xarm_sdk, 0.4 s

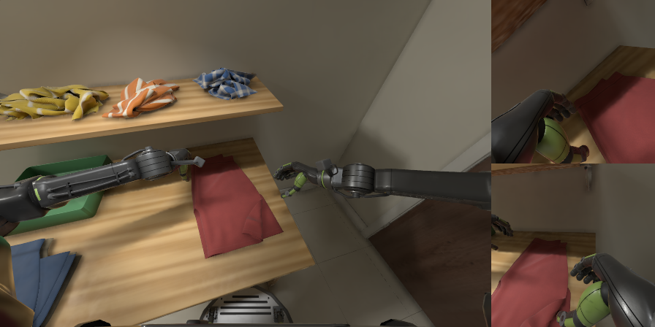R 436 -119 156, -9 64 -76, 99 14 1, 63, tips 15 8 124, 21 85 125, 4 86 125, -13 86 121, -28 88 109. L 515 217 142, 17 1 -98, -98 -9 -17, 58, tips 15 -10 124, 21 -83 125, 4 -83 125, -13 -83 122, -27 -86 109. Base. Head 0 46. Camera 103 0 604, 70 0 -72, 0 -100 0
right.set_servo_cartesian([435.6, -119.3, 155.9, 179.4, -40.5, 98.6])
right.set_gripper_position(556)
right.move_thumb(14.8, 7.7, 124.5)
right.move_index(20.9, 85.3, 124.9)
right.move_middle(3.8, 85.7, 125.4)
right.move_ring(-12.8, 86.0, 121.3)
right.move_little(-28.0, 88.3, 109.1)
left.set_servo_cartesian([515.3, 217.1, 141.9, -170.1, -0.5, -84.9])
left.set_gripper_position(511)
left.move_thumb(15.5, -10.4, 124.2)
left.move_index(21.3, -83.2, 125.2)
left.move_middle(4.2, -83.0, 125.1)
left.move_ring(-12.7, -83.2, 121.9)
left.move_little(-27.2, -85.7, 108.8)
base.move(0.0, 0.0, 0.0)
head.move(-0.1, 45.8)

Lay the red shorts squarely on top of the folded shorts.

right.set_servo_cartesian([449.4, -105.6, 155.4, 178.7, -36.1, 100.1])
right.set_gripper_position(766)
right.move_thumb(14.8, -4.3, 124.5)
right.move_index(20.9, 97.3, 125.9)
right.move_middle(3.8, 97.7, 125.4)
right.move_ring(-12.8, 98.0, 121.3)
right.move_little(-28.0, 98.3, 106.1)
left.set_servo_cartesian([507.7, 211.3, 140.9, -171.2, -1.4, -84.4])
left.set_gripper_position(756)
left.move_thumb(15.4, 3.6, 124.2)
left.move_index(21.3, -97.2, 125.2)
left.move_middle(4.2, -97.0, 125.1)
left.move_ring(-12.7, -98.1, 121.9)
left.move_little(-27.2, -97.7, 105.8)
base.move(-0.1, 0.2, 0.0)
